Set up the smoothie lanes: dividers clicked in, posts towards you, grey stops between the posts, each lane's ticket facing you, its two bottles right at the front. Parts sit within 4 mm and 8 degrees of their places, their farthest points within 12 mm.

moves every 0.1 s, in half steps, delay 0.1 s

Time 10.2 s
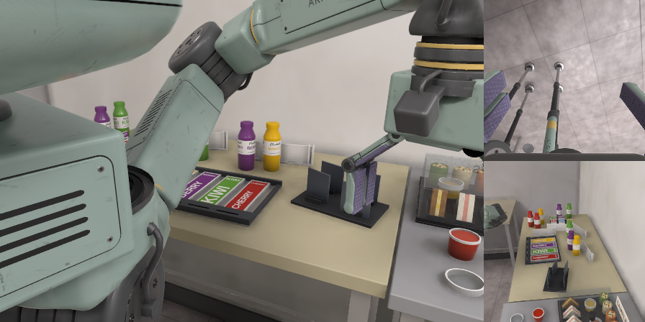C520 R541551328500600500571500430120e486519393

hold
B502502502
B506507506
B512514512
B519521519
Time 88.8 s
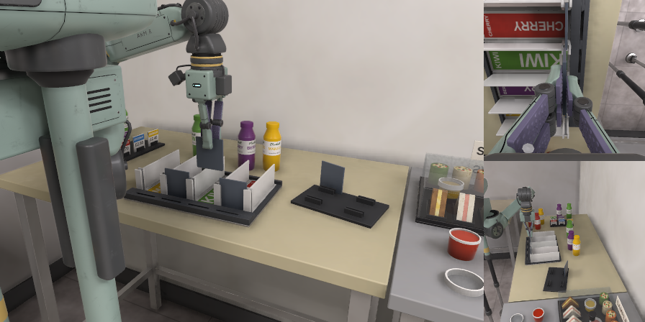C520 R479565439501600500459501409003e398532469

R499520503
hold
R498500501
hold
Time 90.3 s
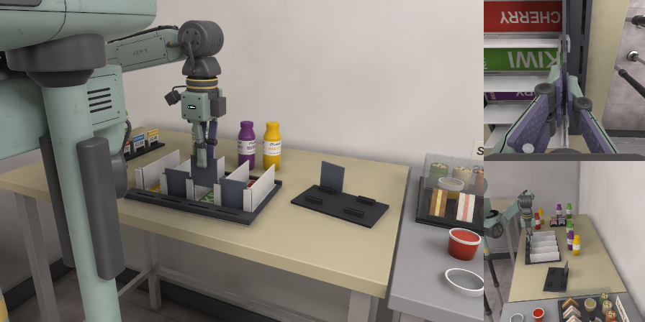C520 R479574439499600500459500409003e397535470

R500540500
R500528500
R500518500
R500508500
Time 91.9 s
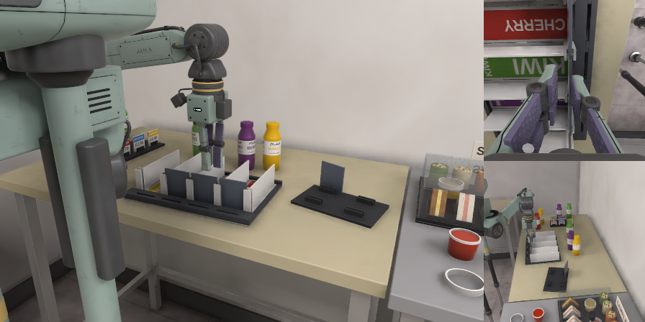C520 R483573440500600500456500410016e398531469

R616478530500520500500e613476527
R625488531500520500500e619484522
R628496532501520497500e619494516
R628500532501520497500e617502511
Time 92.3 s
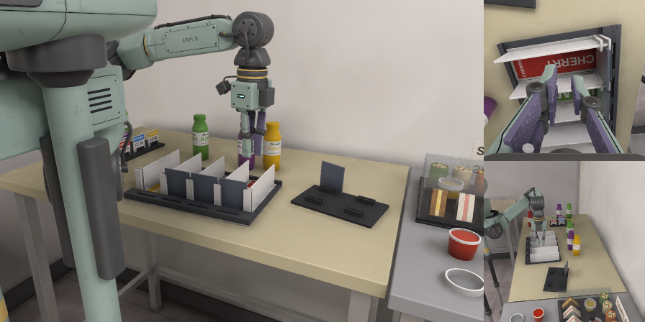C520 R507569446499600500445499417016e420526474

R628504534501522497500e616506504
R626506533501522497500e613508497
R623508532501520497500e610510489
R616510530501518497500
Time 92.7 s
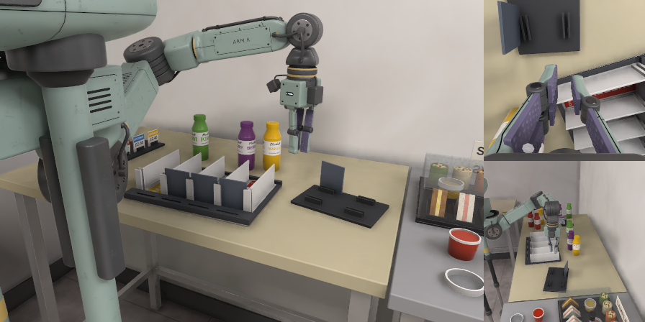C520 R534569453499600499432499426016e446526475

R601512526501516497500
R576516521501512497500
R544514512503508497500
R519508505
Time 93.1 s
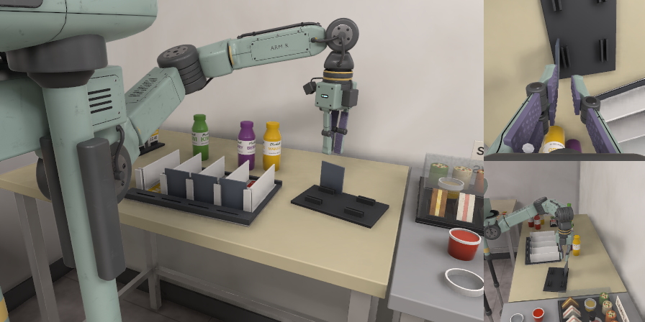C520 R553572458499600500425499434016e466531471

hold
R501500502500500500500
hold
hold
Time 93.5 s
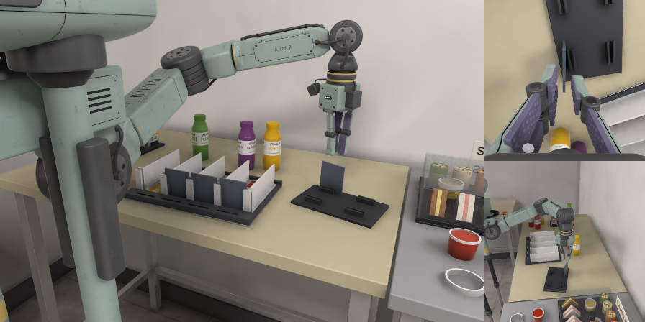C520 R554572458500600500424500435016e467531471

hold
R500524500e495506504
R500548500e493516509
R500558500e494524511
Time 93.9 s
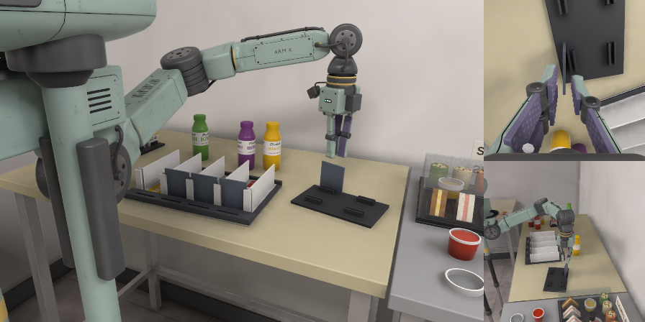C520 R554575458500600500424500435016e467531471

R500552500500500500484e496526510
R500530500e498516505
hold
hold
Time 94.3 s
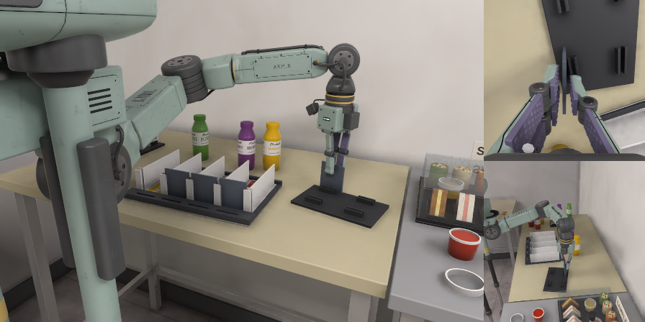C520 R554584458500600500424500435004e466536473

hold
hold
hold
hold
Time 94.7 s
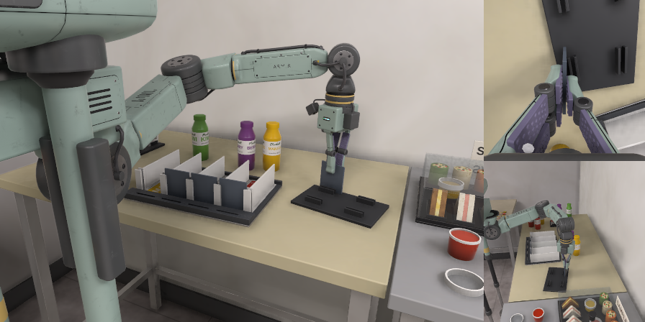C520 R554584458500600500424500435003e466536473

R500496500
R498480501
R493460499
R469446498500496500500
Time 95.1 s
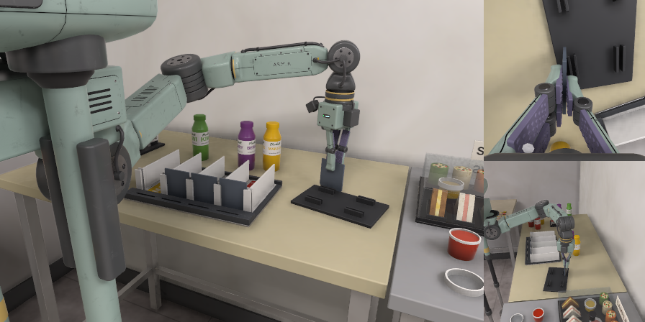C520 R554581459500600500424500435003e466535473

R440442496500492500500e446464505
R412448497500490500500e416466511
R390452495500488500500e397472512
R379464495498486501500e390482510
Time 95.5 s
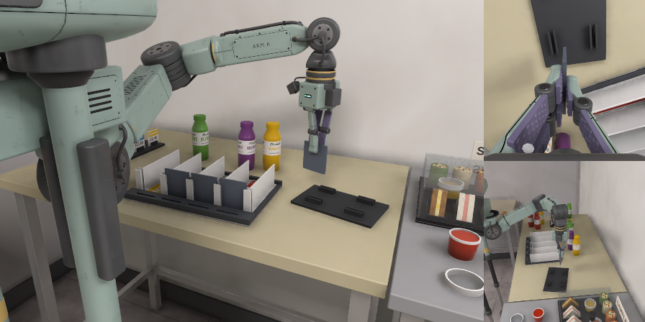C520 R537569458501600501429501430003e449527475

R375470495499486503500e385484504
R372474494499484503500e383490498
R376476492497484503500e387498492
R372478494497486503500e382504486
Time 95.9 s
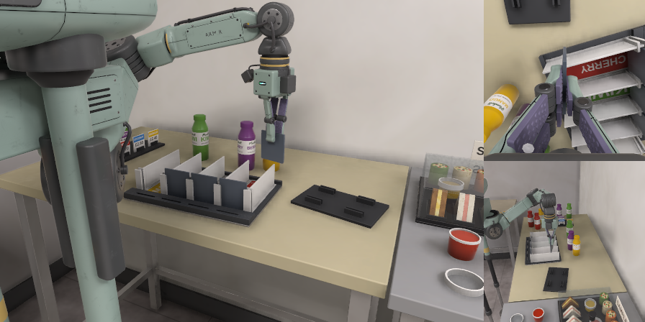C520 R514563456501600501436502423003e431525475

R370480495499486503500e380506476
R373484496498486501500e381514469
R370486495499484503500e381520462
R372488494499484503500e376506440
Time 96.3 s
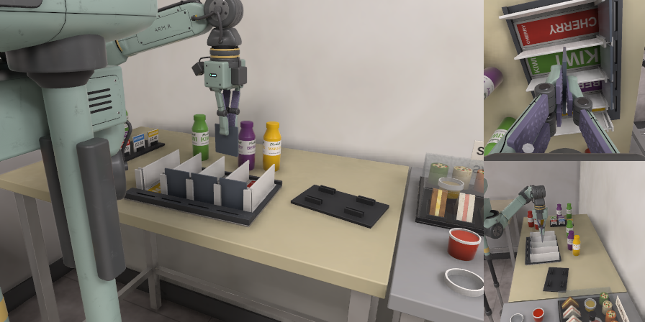C520 R484559455501600501446501416003e399528468

R370494495499484503500e371504423
R372502494498486501500e370506404
R379512493498486501500e378504388
R398528494499488503500e403506395
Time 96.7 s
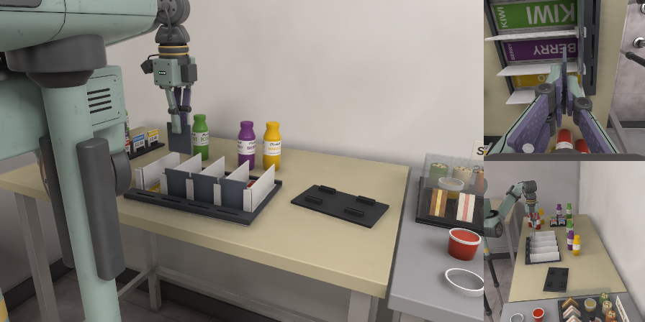C520 R457559454501600500455501410003e372529448

R427540495499492503500e430508414
R459544500e457500438
R483536501500498500500e479500465
R496520500
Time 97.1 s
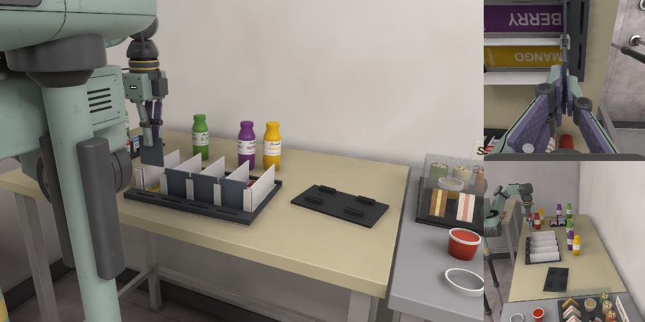C520 R447567453500600500459500409003e362530435

hold
hold
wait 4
R498508501501500502500
R498516501
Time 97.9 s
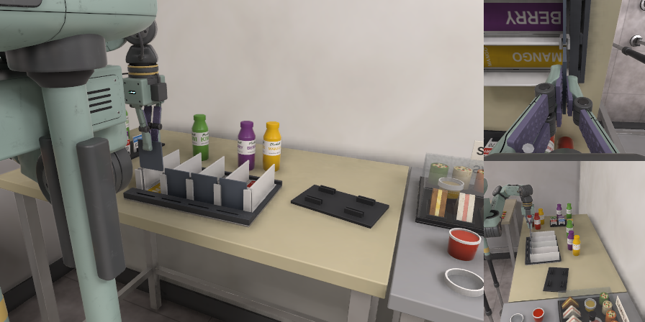C520 R447568453500600500459500409003e361531435

R500520500
R500522500
R500534500
R500544500e493516499
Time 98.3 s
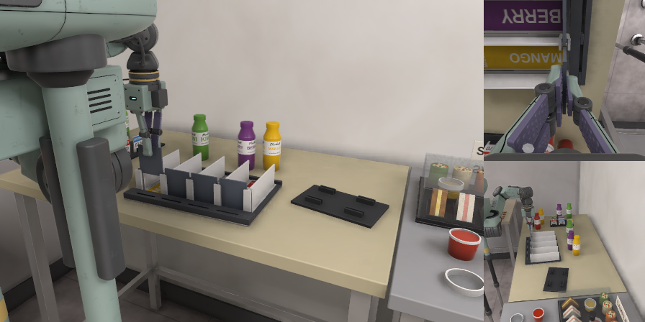C520 R447573453499600500459500409003e361534435

R500544500e497512499
R500538500
R500528500
R500516500
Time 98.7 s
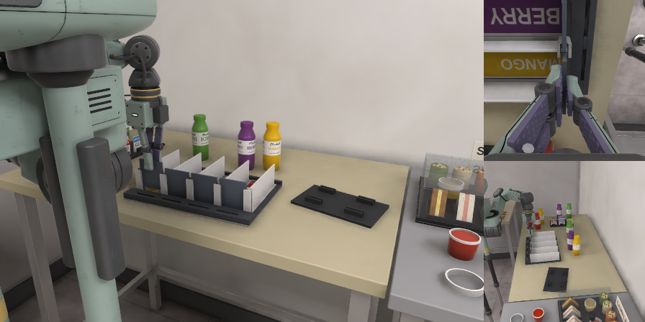C520 R447582453499600500459500409003e360537436

R500506500
R500502500
hold
hold
R500500500500500500510
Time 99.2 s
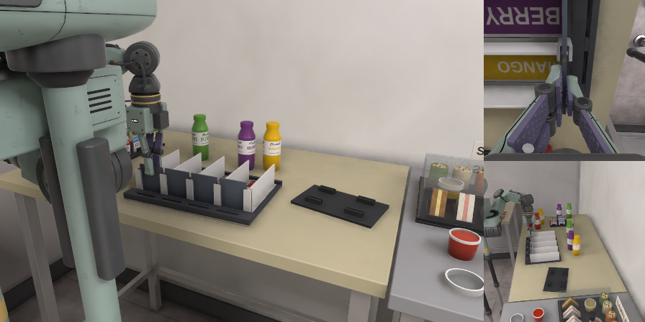C520 R447583453500600500459500409003e360537436

hold
hold
hold
hold
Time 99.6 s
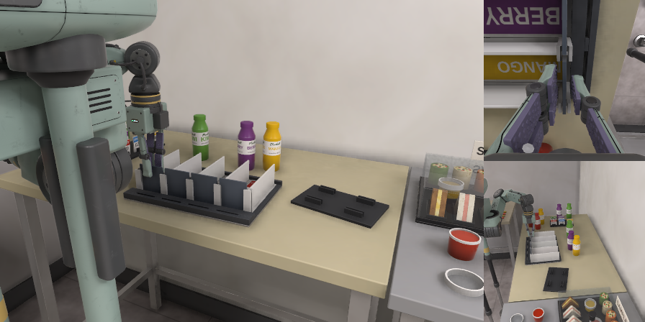C520 R447583453500600500459500409016e360537436

hold
R500488500
R500466500
R496450510500494500500e505474491
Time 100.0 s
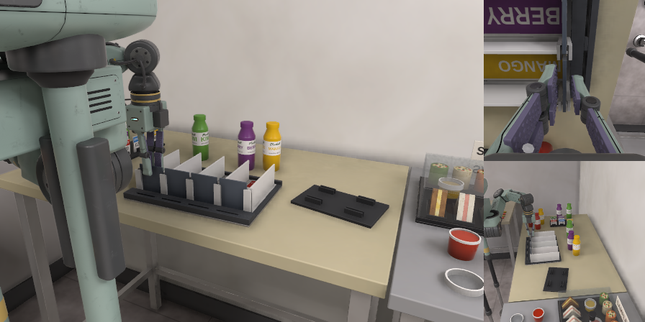C520 R447580453500600501459500409016e360536436

R485448528498482501500e502470484
R470458553498464501500e495476478
R454470584500444500500e494478474
R443486603500432500500e497480477
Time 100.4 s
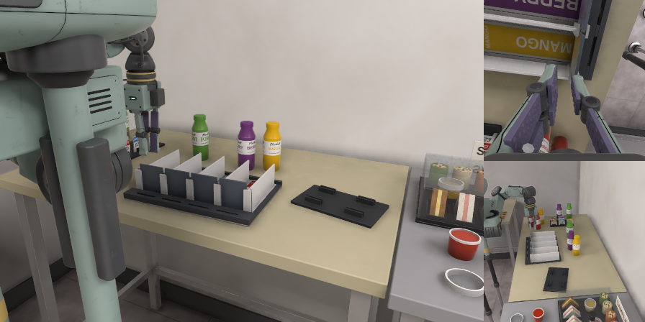C520 R441571464500600500482500402016e360531431

R440496613502428499500e503480486
R439504616503426501500e507480495
R440508611503426501500e511482506
R438512614503426501500e515486515
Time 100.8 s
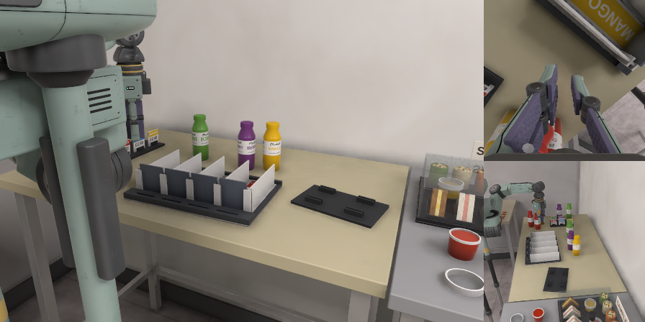C520 R430571485500600499528499404016e360528430

R439514616503426501500e519490525
R440516613503428501500e522494532
R445516604503432501500e523498536
R454518588503442501500e523498534
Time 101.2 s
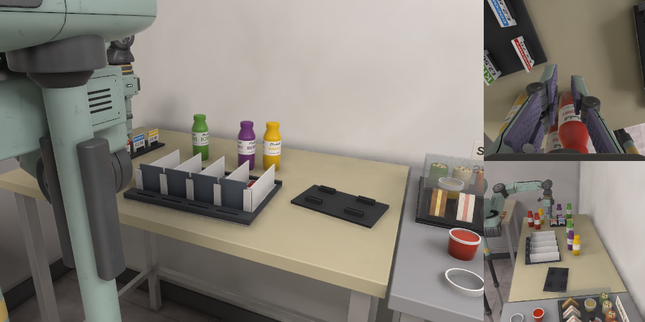C520 R416574511500600499577499436016e365526437

R467518563503458501500
R481514538503476501500
R492508518
hold
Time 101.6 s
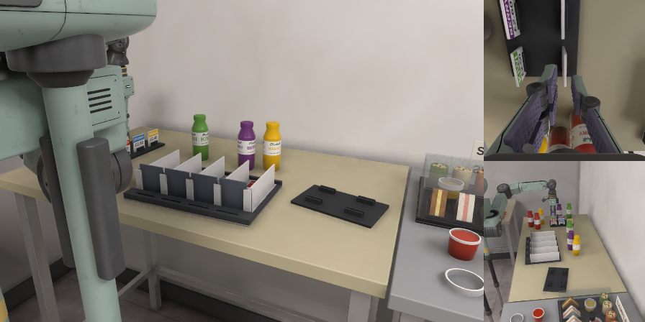C520 R411577520500600499589500454016e368526441

hold
hold
hold
R500524500
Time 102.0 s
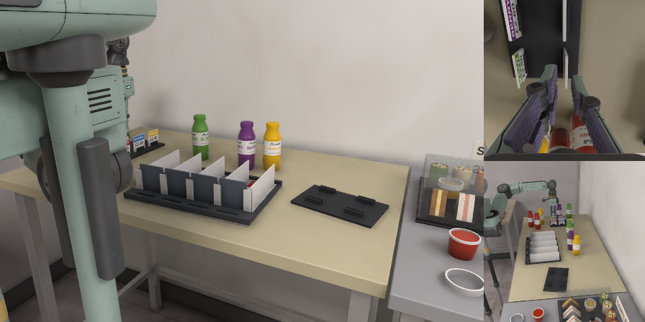C520 R411577520500600500588500453016e368527441

R499544498
R497552499
R498546501e492518501
R500528500e496508500
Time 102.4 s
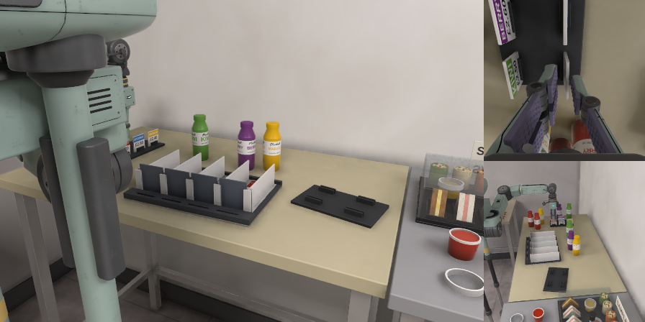C520 R410585520500600500588500453016e366530442

hold
R500502500
R500500500500500500484
hold
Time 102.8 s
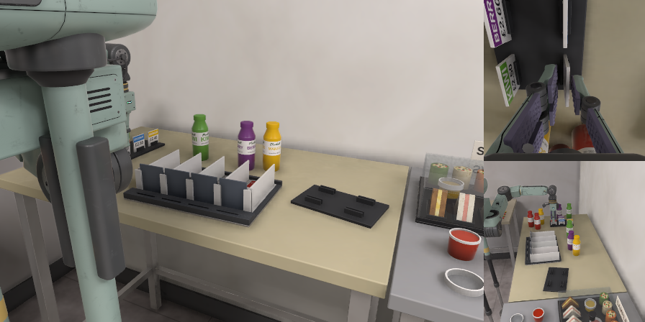C520 R411588520500600500588500453016e366531442

hold
hold
hold
hold
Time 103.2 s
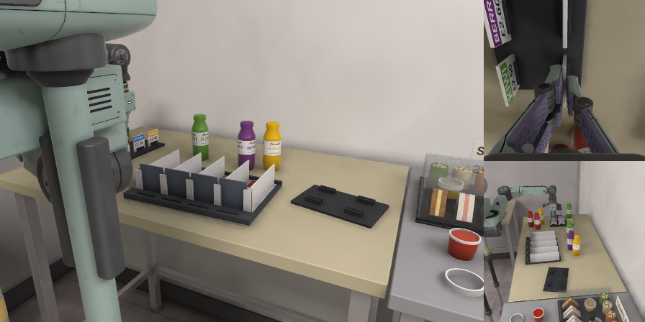C520 R411588520500600500588500453004e366531442

hold
hold
R500498500
R500480500
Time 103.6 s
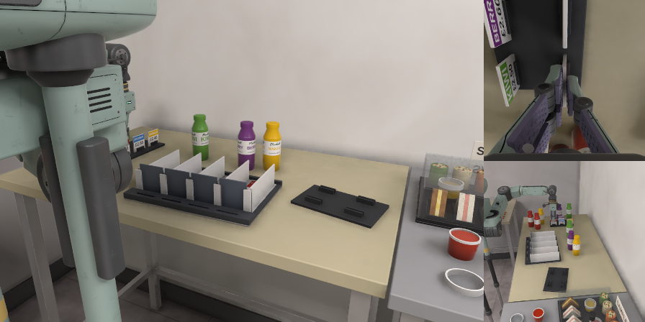C520 R411588520500600500588500453003e366531442

R500466500
R500472500
hold
hold
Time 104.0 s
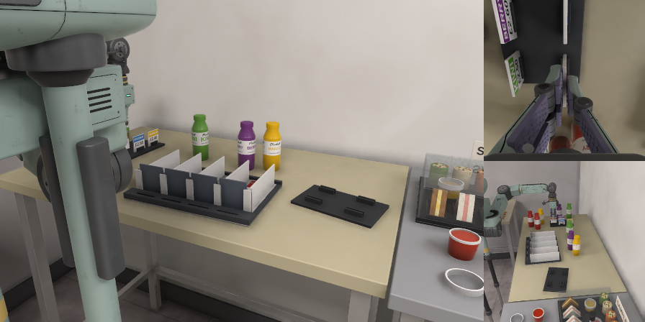C520 R410583520500600500588500453003e366530442

hold
R510480487500506500500
R525462470500514500500e503476486
R547454446500524500500e497482482
R566458423499534498500e488506487
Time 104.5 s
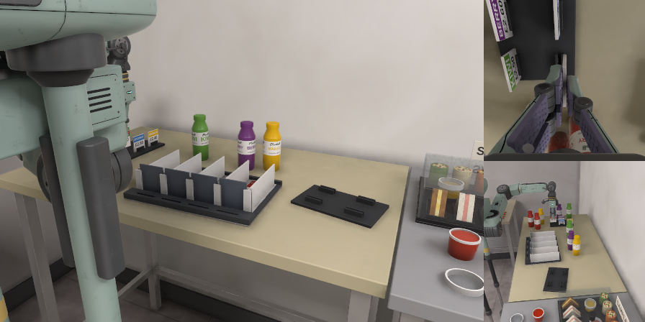C520 R414578516500600501585501447003e366527439

R579466407499542498500e489508489
R583474401498546501500e496498491
R588478397498548501500e502490495
R585482401497546499500e506492504
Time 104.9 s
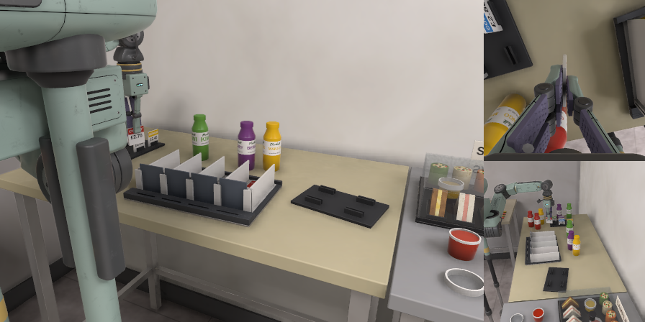C520 R428571499500600501568501427003e365527437

R586484398497546499500e512492513
R589486396497546499500e519490520
R591488396497548499500e527488528
R589490396497548499500e537486537
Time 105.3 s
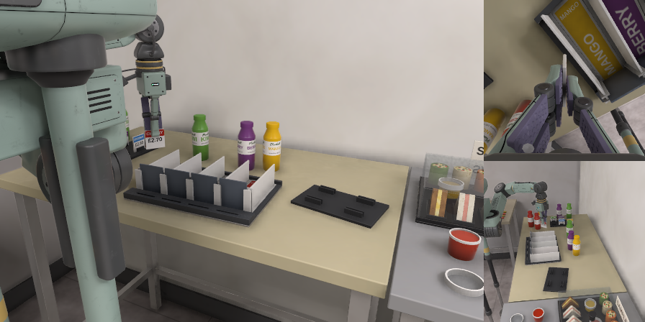C520 R446568478500600501541501409003e367525439

R586490398497546499500e544484545
R588490397497546499500e561502570
R589490396497548499500e577502579
R589490396497548499500e597502584
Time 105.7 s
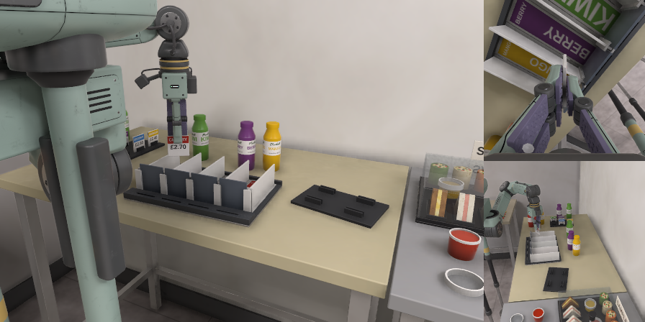C520 R464566457499600501508501400003e376522448

R587490400497546499500e612494578
R584496403497544499500e625500574
R572520417497538499500e616512563
R558548435499530498500e598520549
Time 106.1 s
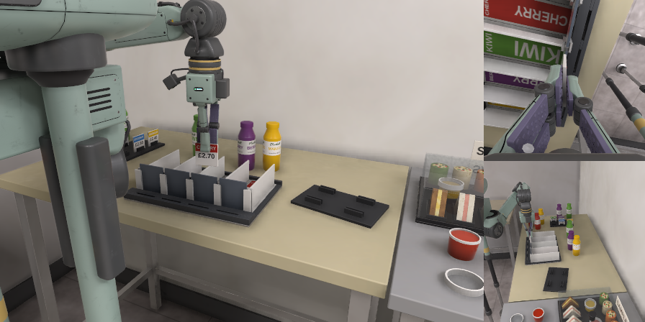C520 R482564435499600501475500403003e399521464

R537572459499520498500e574548548
R521580476499510498500e546554539
R511570489
R503546497
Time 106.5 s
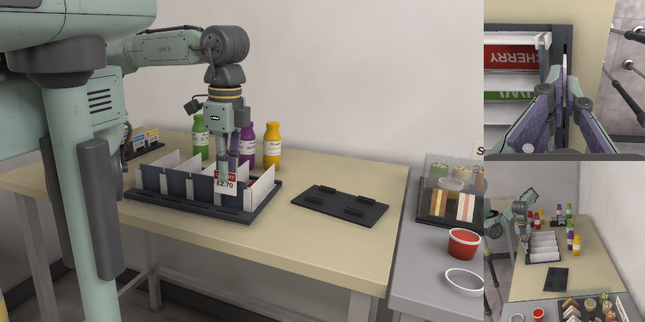C520 R491579425499600500459500409003e417529475

R500522500499500498500
R500508500
hold
hold
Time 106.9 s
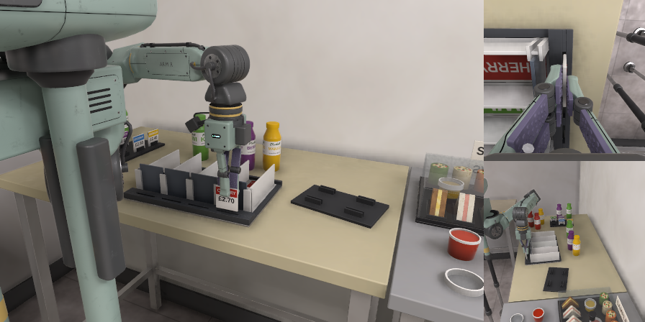C520 R491584425500600500459500409003e416531475

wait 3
R501500502
R501504502501502502500
R501508502
R500510500
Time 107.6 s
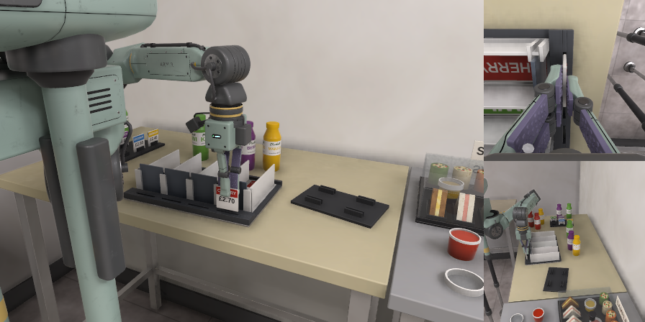C520 R491584425500600500459500409003e417531475

R500512500
R500512500
R500512500
R500512500
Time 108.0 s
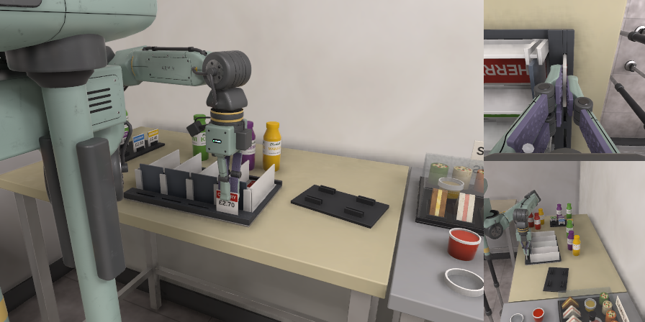C520 R491587425499600500459500409003e417532476

R500512500
R500510500
hold
hold
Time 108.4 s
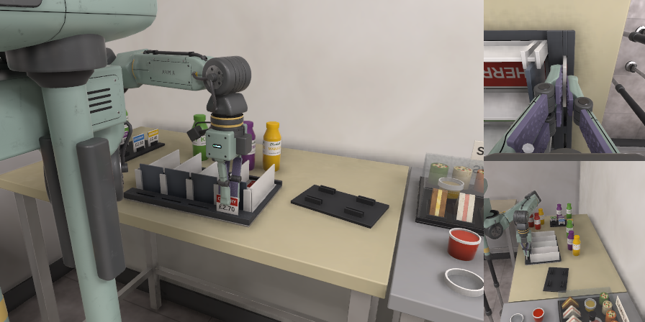C520 R492589425499600500459500409003e417533476

R500500500500500500510
hold
hold
hold
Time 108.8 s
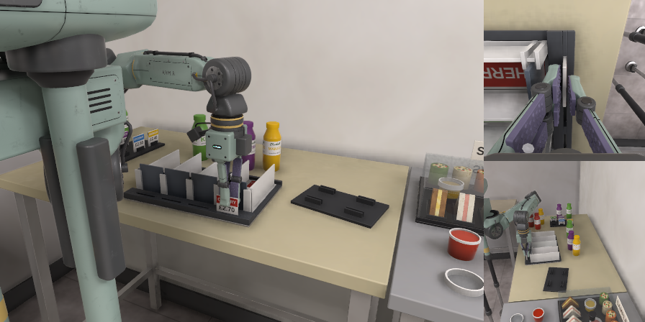C520 R492589425500600500459500409012e417533476

hold
R500482500
R500456500
R497422503500498500500e492468486
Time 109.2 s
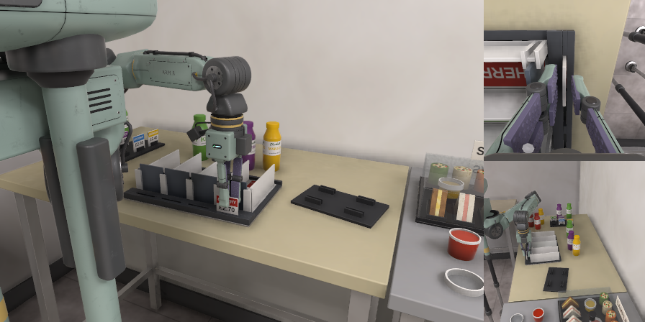C520 R491586426499600500459500409016e417532476

R497398510500496500500e488458481
R494390526500490500500
R488396546500484500500
R479424571500474500500
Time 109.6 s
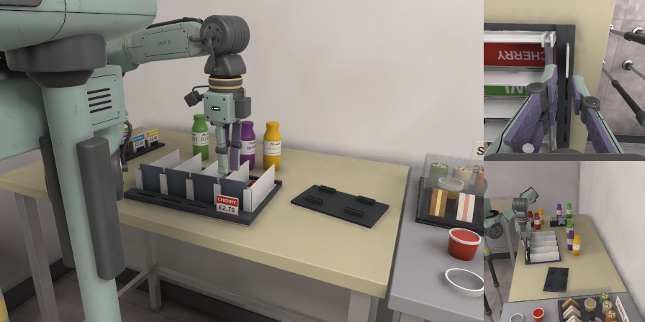C520 R490565429500600500463500407016e413525472

R472456596500466500500e442502480
R468482617501460502500e437512483
R467492626501456502500e441516483
R465496631500454500500e450516484
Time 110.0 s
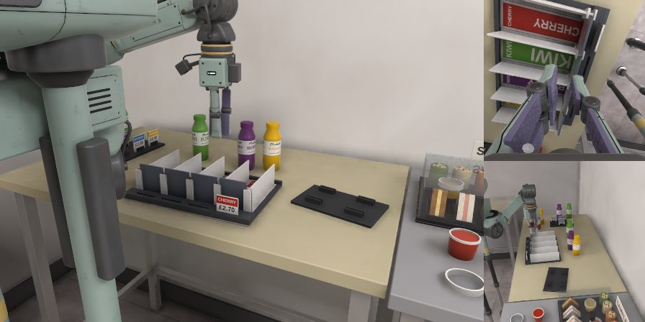C520 R486557446500600500483500401016e404526469

R464496629502454499500e460512486
R463496632503452501500e465490478
R463496632503452501500e473470470
R464496634503452501500e485474478
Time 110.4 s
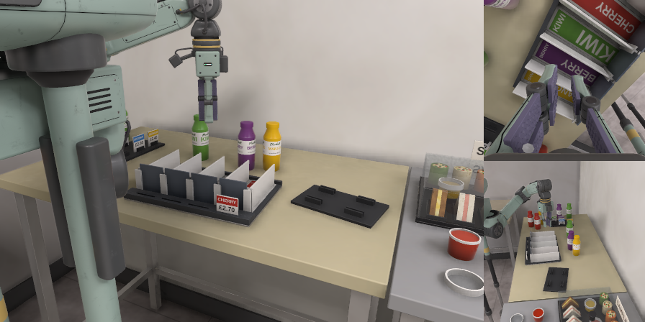C520 R478556473500600499516499401016e395528466

R463496632502454499500e500490496
R463502632503454501500e510498504
R463506632503452501500e519498510
R465510631503452501500e528502516
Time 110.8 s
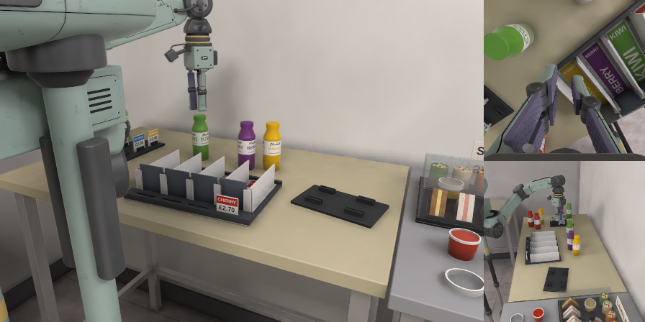C520 R470555504500600499551499414016e396525465

R464516634503454501500e537506522
R465528631503454501500e540516525
R466540628504454500500e546520529
R471558614504460500500e539530527
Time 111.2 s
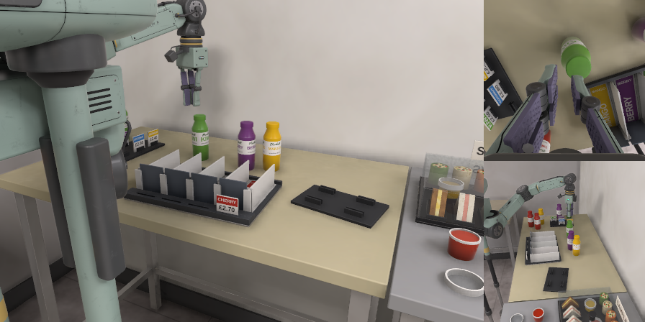C520 R463558527500600498574499432016e402526469

R474574590503468501500e533538528
R482578561503478501500e515538520
R490570534503488501500e500532511
R497544514
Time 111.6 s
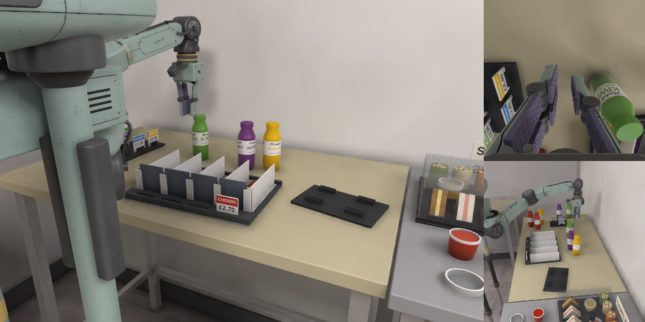C520 R458571546500600499588499452016e409533474

R500518504
hold
hold
B500501500
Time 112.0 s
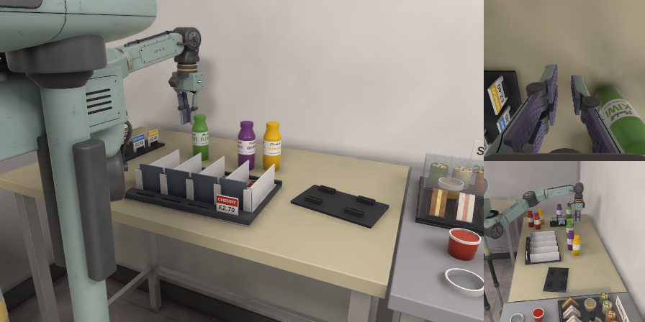C520 R458577548500600500588500453016e409536475

B497506500
B494514500
B490524500
B487531500
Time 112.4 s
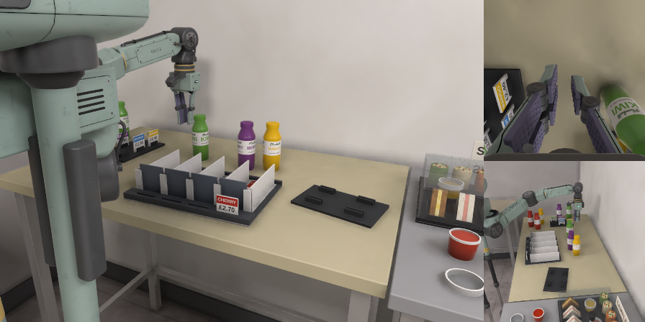C520 R454577548500600500588500453016e406536475

B484536500
B484537501
B485536501
B486533500
